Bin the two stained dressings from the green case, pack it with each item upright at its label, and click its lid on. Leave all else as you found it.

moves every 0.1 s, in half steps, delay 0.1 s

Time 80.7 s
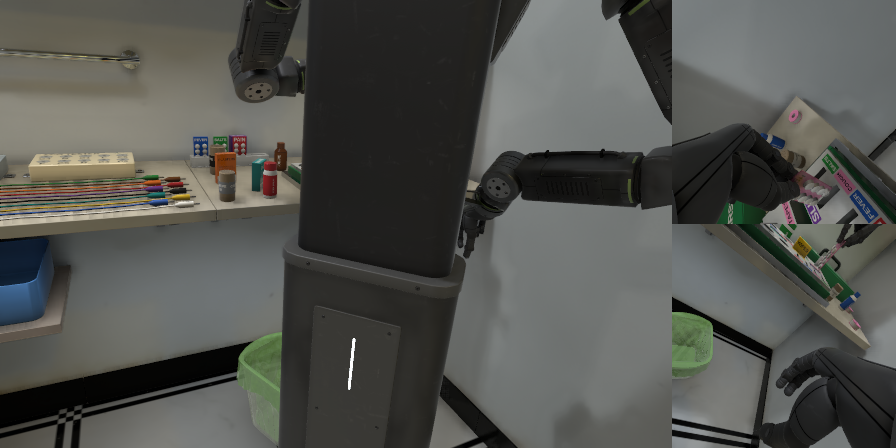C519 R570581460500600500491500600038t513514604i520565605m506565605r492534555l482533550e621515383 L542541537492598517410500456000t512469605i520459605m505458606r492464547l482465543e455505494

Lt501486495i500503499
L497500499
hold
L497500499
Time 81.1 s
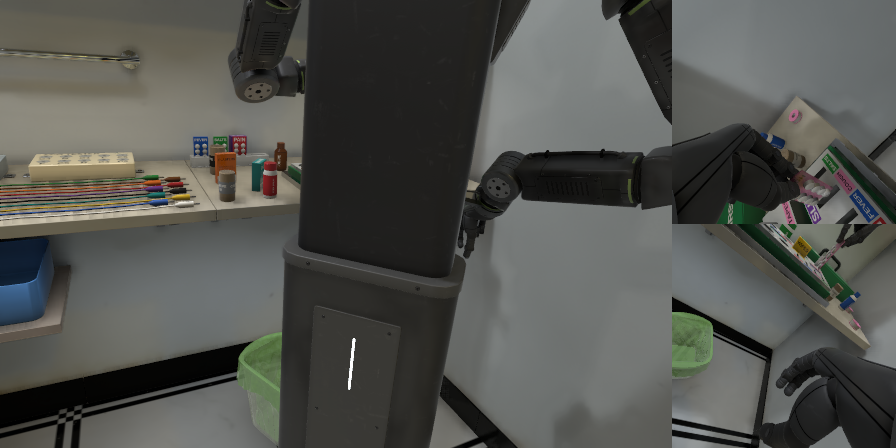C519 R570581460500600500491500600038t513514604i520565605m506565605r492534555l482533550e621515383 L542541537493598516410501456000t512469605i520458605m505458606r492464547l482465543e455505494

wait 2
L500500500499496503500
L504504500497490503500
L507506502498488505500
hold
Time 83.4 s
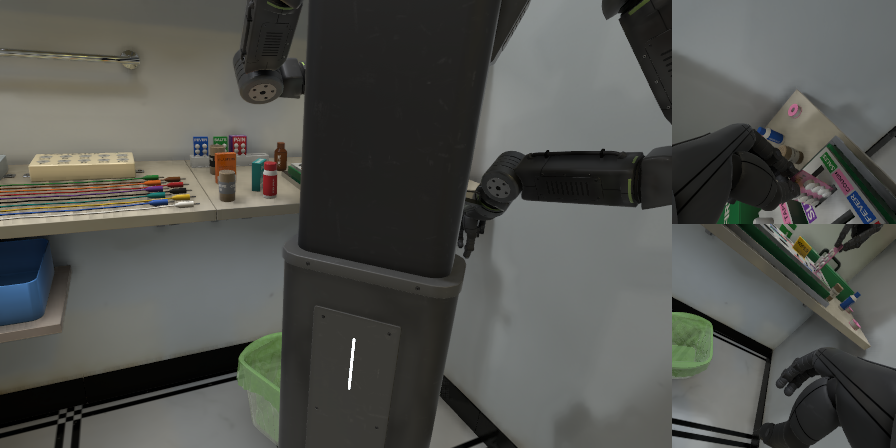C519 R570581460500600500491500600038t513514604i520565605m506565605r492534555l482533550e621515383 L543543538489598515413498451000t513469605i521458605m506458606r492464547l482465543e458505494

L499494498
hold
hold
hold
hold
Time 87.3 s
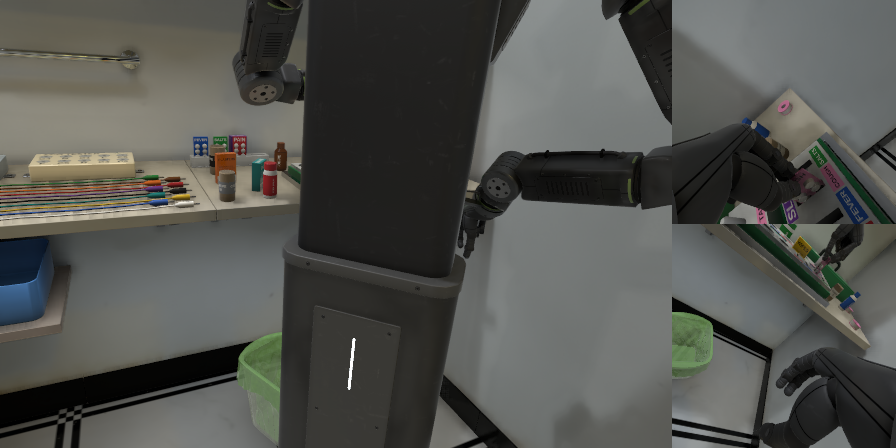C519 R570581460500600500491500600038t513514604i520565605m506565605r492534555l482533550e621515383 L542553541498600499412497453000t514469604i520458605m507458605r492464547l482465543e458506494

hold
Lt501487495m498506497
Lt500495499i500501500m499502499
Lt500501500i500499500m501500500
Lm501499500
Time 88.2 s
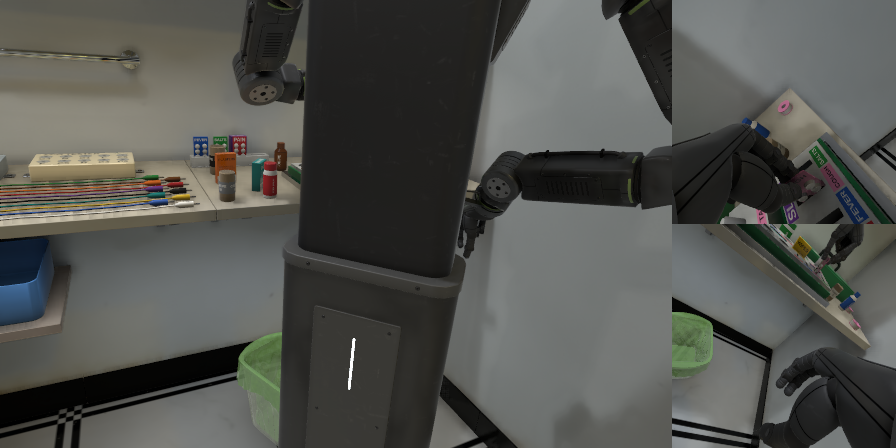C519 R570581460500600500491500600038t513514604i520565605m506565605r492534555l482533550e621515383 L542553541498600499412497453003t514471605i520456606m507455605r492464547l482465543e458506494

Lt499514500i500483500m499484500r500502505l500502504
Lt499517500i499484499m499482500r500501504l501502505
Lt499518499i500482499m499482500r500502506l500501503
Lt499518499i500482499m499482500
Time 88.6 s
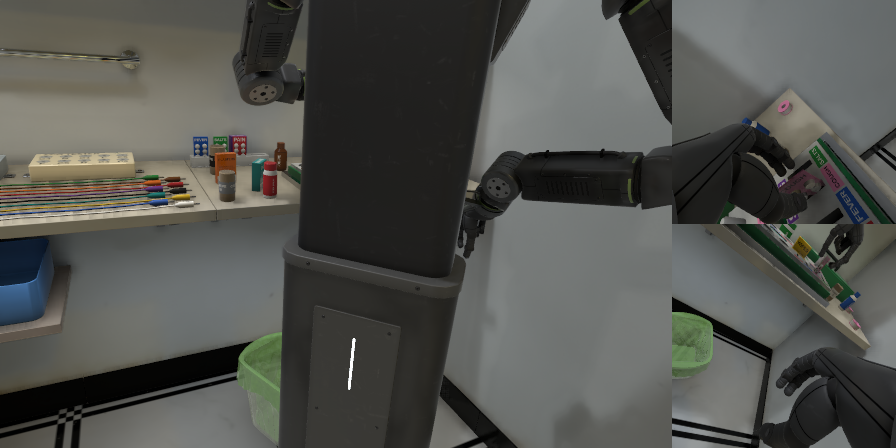C519 R570581460500600500491500600038t513514604i520565605m506565605r492534555l482533550e621515383 L542553540498600499412497453032t513484605i520440606m506440605r492465550l482466546e458506494

Lt500517499i500482500m499483500r500501504l500500501
Lt500511500r500500502l500500501
Lt500504500
Lt500499500l500500501
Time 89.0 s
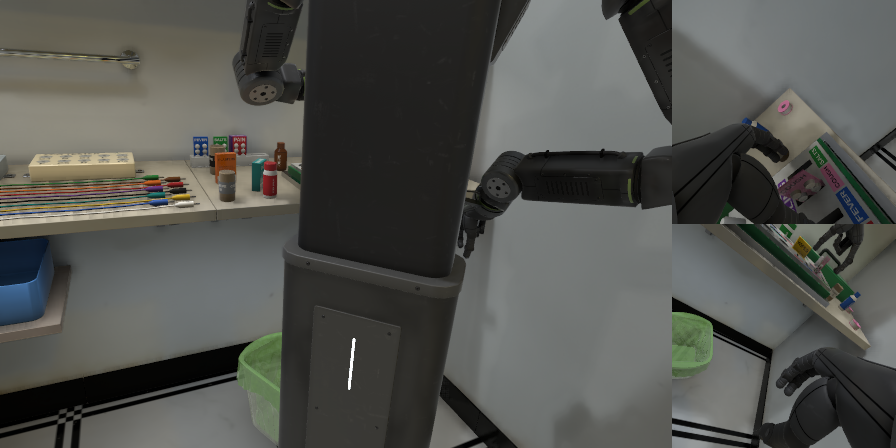C519 R570581460500600500491500600038t513514604i520565605m506565605r492534555l482533550e621515383 L542553540498600499412497453074t513505604i520418606m505419605r492466555l482466548e458506494

Ll501501502
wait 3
L499498498
L499478498
L496452500503500501500
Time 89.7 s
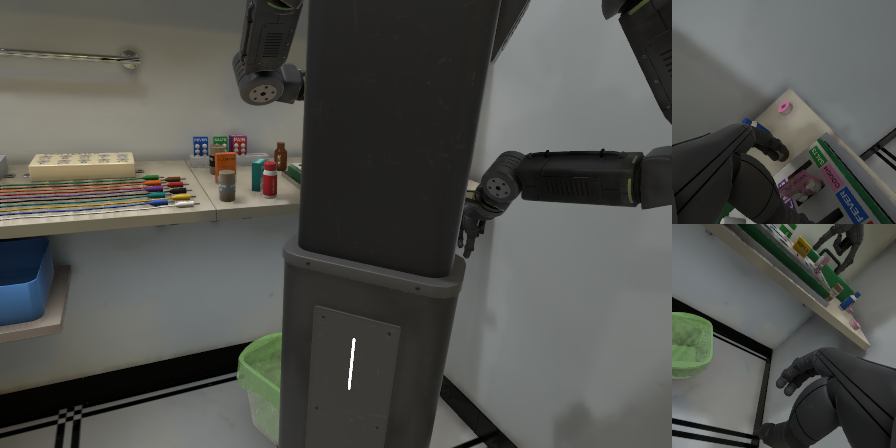C519 R570581460500600500491500600038t513514604i520565605m506565605r492534555l482533550e621515383 L542552540498600499412497453075t513504604i520417606m505417605r492466555l482467550e458506494

L469442508505500502500
L432450519510500505500
L403470531513500506500
L388486537514500508500
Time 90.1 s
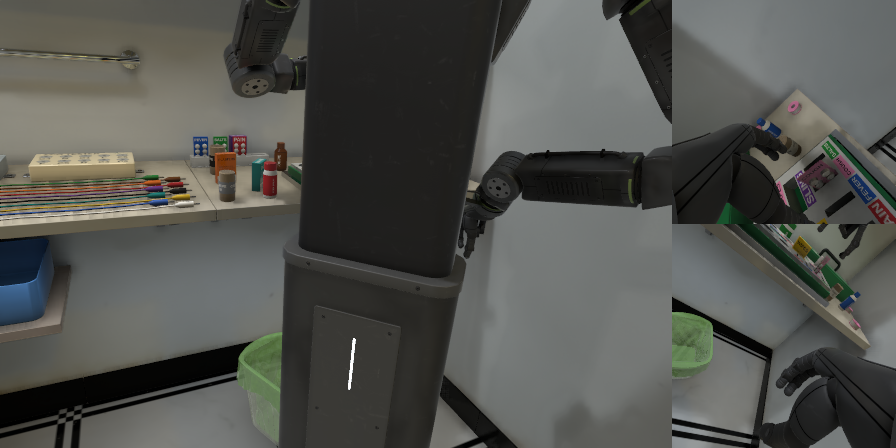C519 R570581460500600500491500600038t513514604i520565605m506565605r492534555l482533550e621515383 L535544543496600503412498453075t513504604i520417606m505417605r492466555l482467550e453503495

L382496539513500506500
L381500541513498506500
L381500541513498506500
L381500541512498508500
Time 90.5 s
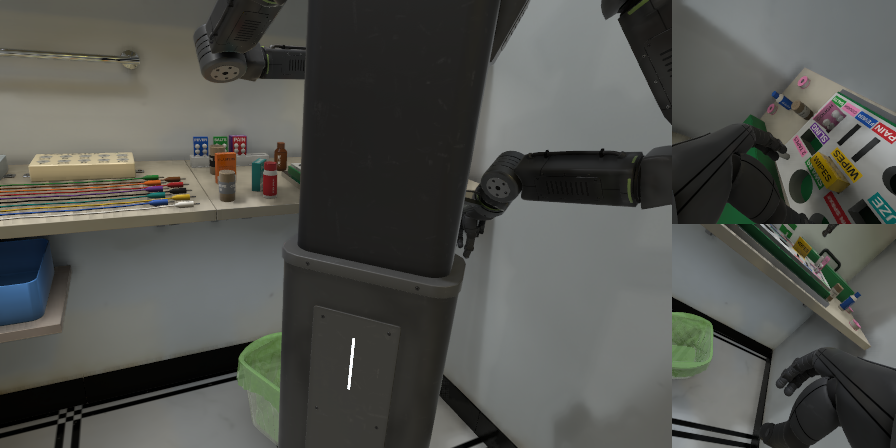C519 R570581460500600500491500600038t513514604i520565605m506565605r492534555l482533550e621515383 L514543550492599511412499452075t513504604i520417606m505417605r492466555l482467550e439496491

L382502539512500508500
L382500539514500508500
L382502539513500506500
L383500541513500506500
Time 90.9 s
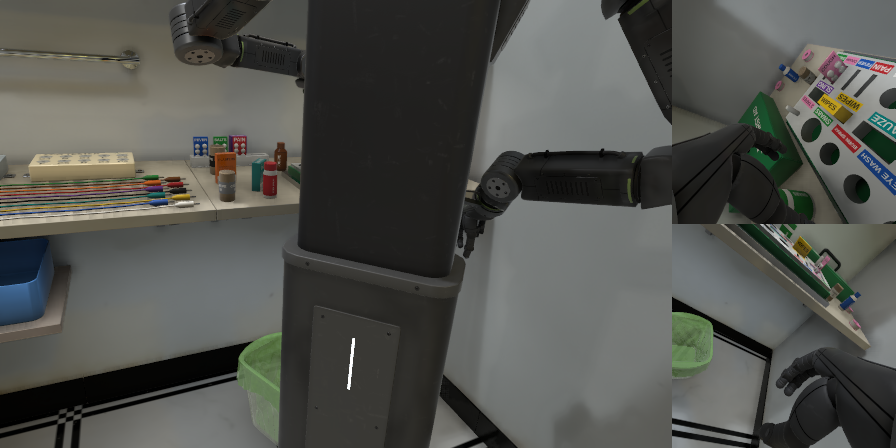C519 R570581461500600500491500600038t513514604i520565605m506565605r492534555l482533550e621515383 L493543558488598519412498452075t513504604i520417606m505417605r492466555l482467550e428489487

L381500541514498508500
L382500539514498508500
L382500539514498508500
L382500539514500508500
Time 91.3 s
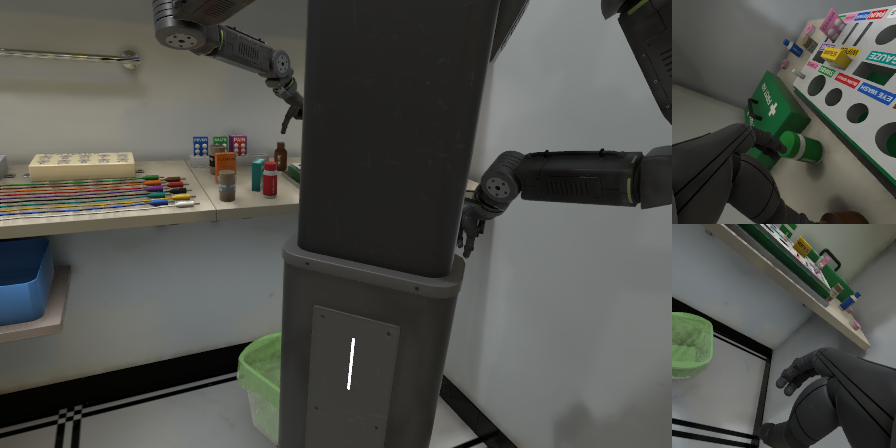C519 R570581461500600500491500600038t513514604i520565605m506565605r492534555l482533550e621515383 L471544565484595526413499451075t513504604i520417606m505417605r492466555l482467550e422482483

L383500541514500508500
L382500539514500508500
L383500541513498506500
L382500539514498508500
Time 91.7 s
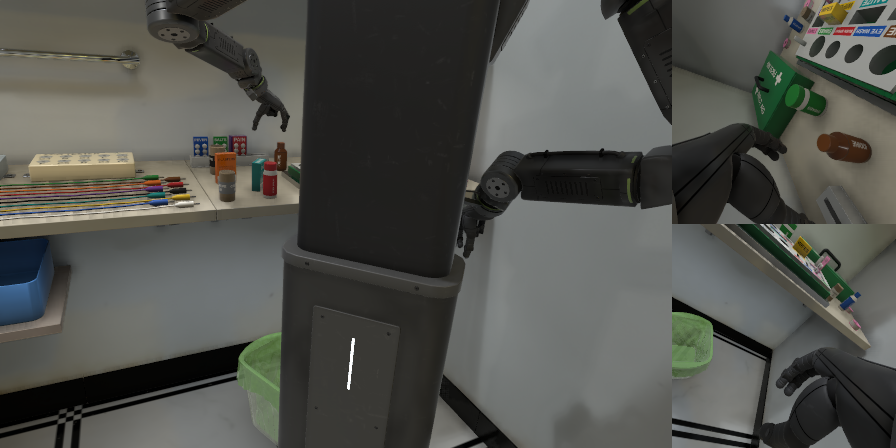C519 R570581461500600500491500600038t513514604i520565605m506565605r492534555l482533550e621515383 L450544573481592534413500451075t513504604i520417606m505417605r492466555l482467550e419479481

L390500536514498508500
L401500533511500506500
L433500521508500505500
L468500510
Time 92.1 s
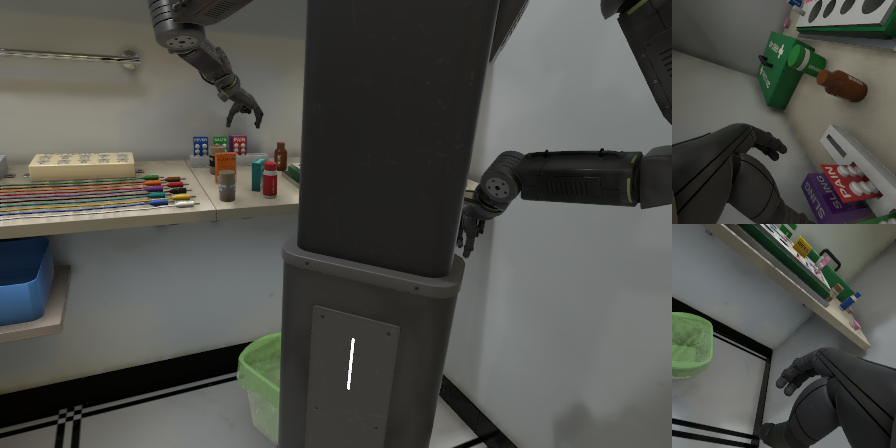C519 R570581461500600500491500600038t513514604i520565605m506565605r492534555l482533550e621515384 L430544580478589540413500451075t513504604i520417606m505417605r492466555l482467550e421482482

L492498501
hold
hold
hold
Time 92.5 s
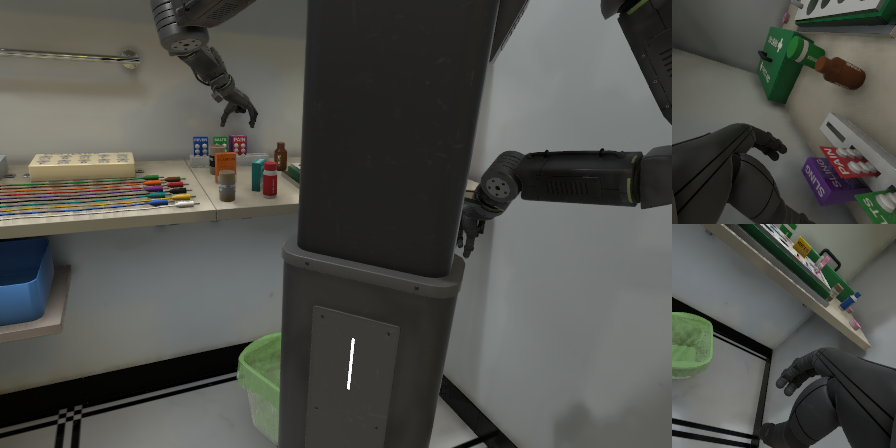C519 R570581461500600500491500600038t513514604i520565605m506565605r492534555l482533550e621515383 L428544581477588541413500451075t513504604i520417606m505417605r492466555l482467550e422483483

hold
hold
L505496496
hold
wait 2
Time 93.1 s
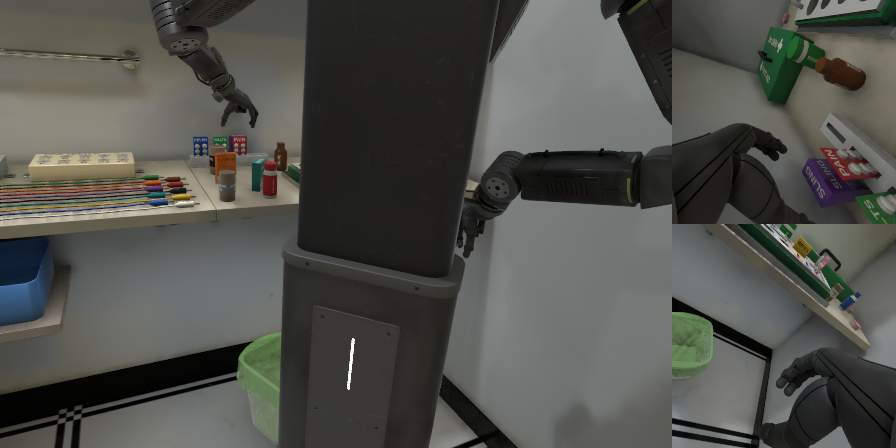C519 R570581461500600500491500600038t513514604i520565605m506565605r492534555l482533550e621515383 L428544581477588541413500450075t513504604i520417606m505417605r492466555l482467550e422483483

L501520497t500497500m500502500
L501542497t500492500i500506500m500507500
L501556497t500487500i500511500m500512500
L500554500t500487500i500510499m500512500
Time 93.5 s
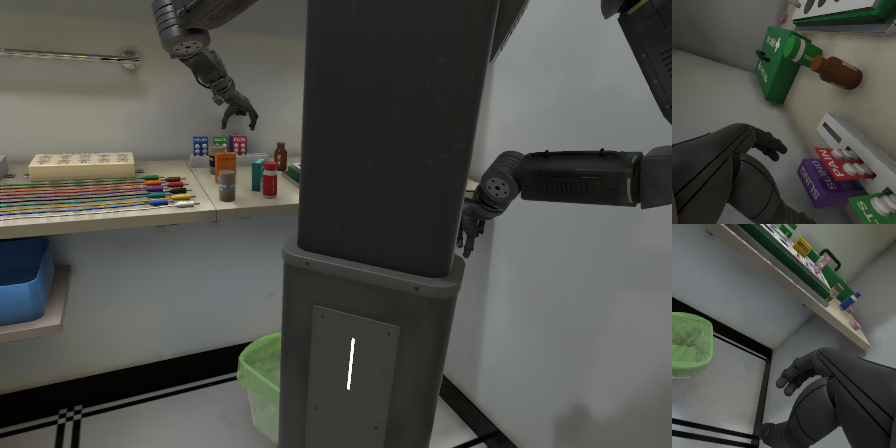C519 R570581460500600500491500600038t513514604i520565605m506565605r492534555l482533550e621515383 L428547581477588541413500451069t513501604i520419606m505420605r492466555l482467550e423485483

L502536499t500494500i500510499m500511500
L501516497498500501500t500495500i500504500m500505500
Lt500496500i500505500m500504500
Li500501500m500501500l500500499
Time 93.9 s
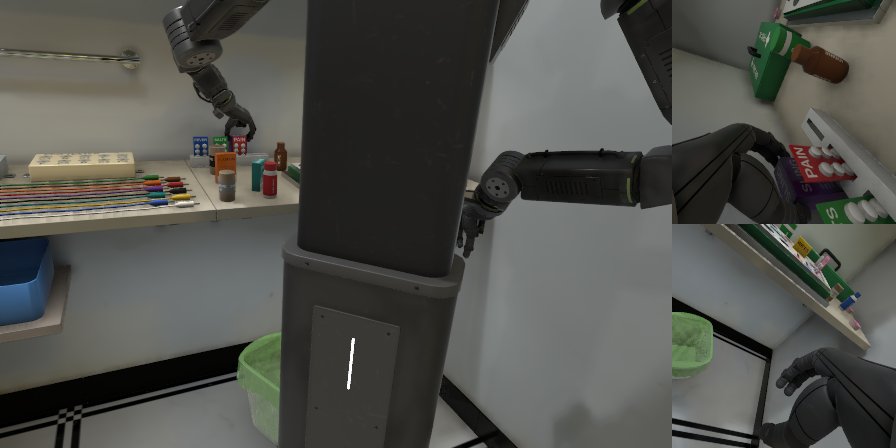C519 R570581461500600500491500600038t513514604i520565605m506565605r492534555l482533550e621515383 L428554581477588541413500450046t513491604i520431605m505432605r492466555l482467550e428490485

Lt500492499i500503500m500503499r500500498l500500498
Lt501487499i500505500m500505499
Lt501488499r500500497l501500498
Lt501488499i500507500m500507499l501500498
Lr500500498
Lr500500498l500500498
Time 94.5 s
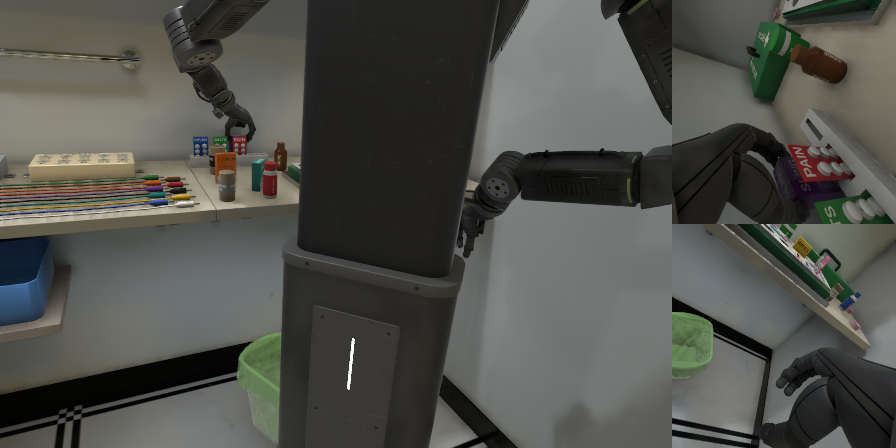C519 R570581461500600500491500600038t513514604i520565605m506565605r492534555l482533550e621515383 L428555581477588540413500450043t513488605i520433606m505433605r492466552l483467547e428490485

Lt501488498i499506499r500500498l500500498
L504496500
L519480510501500497500t501487498r500500498l500500498
L540460521e498480516
L566440537500500496500
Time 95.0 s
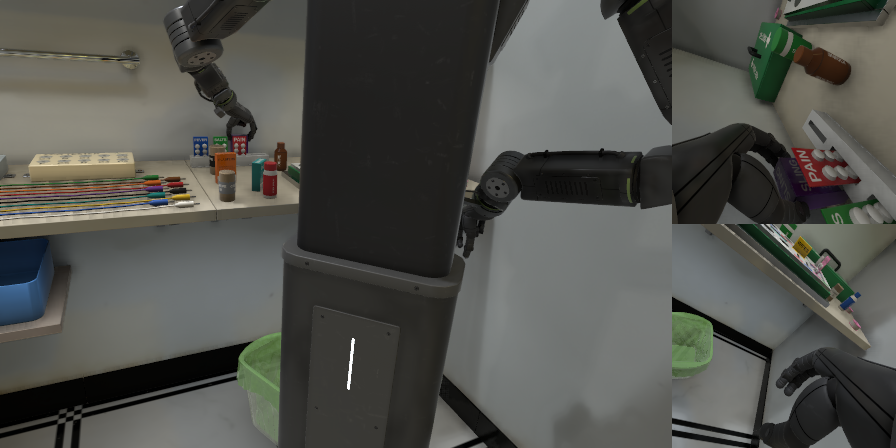C519 R570581461500600500491500600038t513514604i520565605m506565605r492534555l482533550e621515383 L430553582477589540413500450043t513488604i520433605m505433605r492467550l482467545e428489485

L586430544499502496500r500499499l500499499
L603426544499502496500
L610426535499504496500
L616428522499504496500r499499499l500499499
